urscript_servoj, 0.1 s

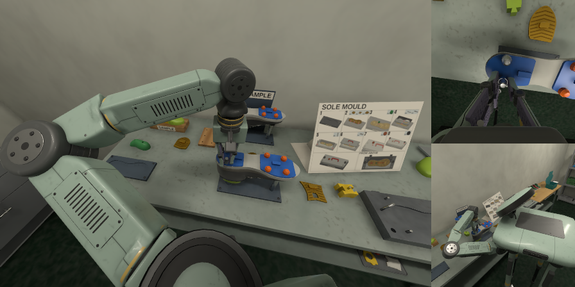R joints -49 106 60 130 58 101 106, 513 -112 990, 0 0 -100, -25 -97 0, 17. Torso joints 617. Base. Head -12 45. Camera 235 -17 1349, 69 -15 -71, -21 -98 0
servoj([-0.8510, 1.8444, 1.0556, 2.2686, 1.0206, 1.7630, 1.8459])
rq_move(219)
set_torso([0.617])
set_base([0.000, 0.000, 0.0000])
set_head([-0.2079, 0.7846])

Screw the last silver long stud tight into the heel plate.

servoj([-0.8421, 1.8314, 1.0525, 2.2666, 1.0284, 1.7761, 2.3376])
rq_move(255)
set_torso([0.618])
set_base([0.000, 0.000, 0.0001])
set_head([-0.2105, 0.7839])
